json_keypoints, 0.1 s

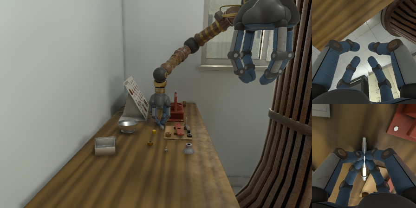R 577 -261 19, 0 0 -100, -78 63 -1, 7, tips 0 -12 176, 14 2 177, 2 14 176, -12 -2 176. L 413 417 367, 0 0 -100, 0 -100 0, 36, tips 0 28 179, 27 0 179, 0 -27 179, -27 0 179. Base. Camera 703 892 420, -9 -97 -24, -100 9 0
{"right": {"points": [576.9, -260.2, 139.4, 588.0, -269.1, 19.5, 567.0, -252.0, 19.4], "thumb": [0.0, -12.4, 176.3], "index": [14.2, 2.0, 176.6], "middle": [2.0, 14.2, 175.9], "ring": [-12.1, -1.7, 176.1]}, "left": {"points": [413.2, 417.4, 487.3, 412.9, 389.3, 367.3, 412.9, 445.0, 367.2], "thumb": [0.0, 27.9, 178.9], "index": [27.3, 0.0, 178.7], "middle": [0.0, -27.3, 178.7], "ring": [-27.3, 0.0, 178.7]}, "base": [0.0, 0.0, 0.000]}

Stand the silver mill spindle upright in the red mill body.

{"right": {"points": [582.9, -261.6, 139.9, 590.4, -269.1, 19.9, 576.2, -255.1, 19.8], "thumb": [0.0, -7.7, 174.2], "index": [4.2, -2.0, 170.6], "middle": [-1.0, 6.2, 170.9], "ring": [-3.0, 1.3, 171.1]}, "left": {"points": [413.3, 417.2, 487.2, 413.1, 389.4, 367.3, 413.1, 444.7, 367.2], "thumb": [0.0, 27.3, 179.3], "index": [27.3, 0.0, 179.3], "middle": [0.0, -27.3, 179.3], "ring": [-27.3, 0.0, 179.3]}, "base": [-0.1, 0.0, 0.000]}
